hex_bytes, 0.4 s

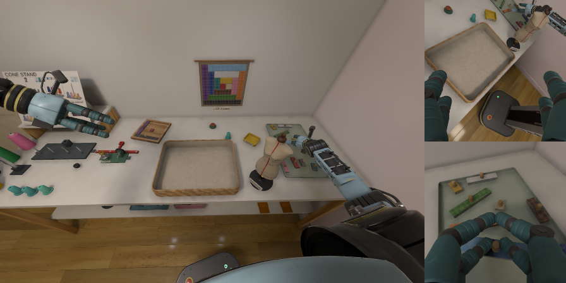R 508 596 571, 25 57 78, 95 0 -31, 0, tips 19 -6 131, 19 7 131, -19 12 131, -19 -11 132. L -310 264 313, 70 68 24, 63 -41 -66, 112, tips 19 66 131, 19 -66 131, -19 -66 131, -19 66 131. Base. Camera 698, 0 73 68, 100 0 0

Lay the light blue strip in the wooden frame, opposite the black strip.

B707DD59B9077F6746FFF800800800800800800800800800800800800802803802800800800000800800800800800800800800800800800800800800800
